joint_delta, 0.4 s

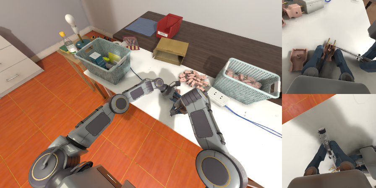R joints 108 -12 48 39 63 -58 -20, 485 -22 25, -10 21 -97, 19 96 19, 4. L joints 86 4 50 29 -20 -52 107, 578 -11 15, 16 -87 -47, -98 -18 0, 29. Torso joints 252. Base. Camera 216 37 559, 42 28 -87, 55 -83 0

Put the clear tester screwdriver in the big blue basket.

R521505488514498477480496 L502503496510497507501515 B500500500
